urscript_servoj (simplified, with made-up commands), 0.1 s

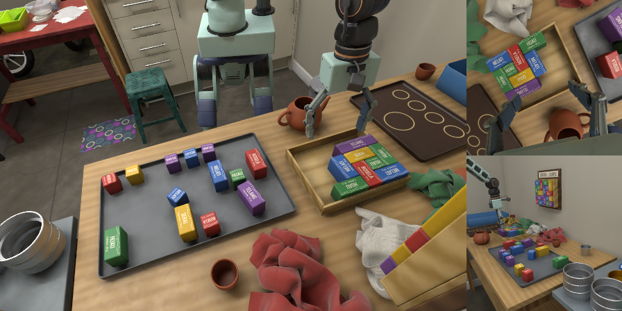R joints -25 37 7 92 -9 45 29, 525 273 905, 10 2 -99, 12 -99 -1, 112. Torso joints 335. Camera 982 67 1352, -65 -7 -75, -2 100 -8
servoj([-0.4281, 0.6454, 0.1258, 1.6108, -0.1494, 0.7920, 0.5063])
rq_move(47)
set_torso([0.335])

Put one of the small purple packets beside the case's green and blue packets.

servoj([-0.3735, 0.6058, 0.0870, 1.6737, -0.1106, 0.7808, 0.5573])
